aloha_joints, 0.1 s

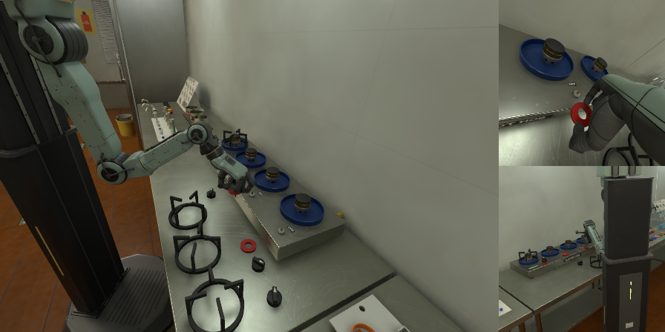R joints -8 4 118 -11 -86 15, 579 51 100, 0 0 -100, 99 -17 0, 28, tips 21 24 129, 23 88 130, 8 54 76, -13 51 68. Torso joints 720. Base. Camera 689 -642 603, -8 87 -48, 99 11 4
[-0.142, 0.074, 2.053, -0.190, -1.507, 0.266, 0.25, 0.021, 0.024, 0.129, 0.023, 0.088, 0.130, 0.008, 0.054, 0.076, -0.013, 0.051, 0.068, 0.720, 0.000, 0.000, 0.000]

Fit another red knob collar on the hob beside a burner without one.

[-0.150, 0.176, 1.972, -0.194, -1.530, 0.268, 0.11, 0.022, 0.034, 0.126, 0.023, 0.079, 0.128, 0.008, 0.053, 0.077, -0.013, 0.050, 0.068, 0.720, 0.000, 0.000, 0.000]
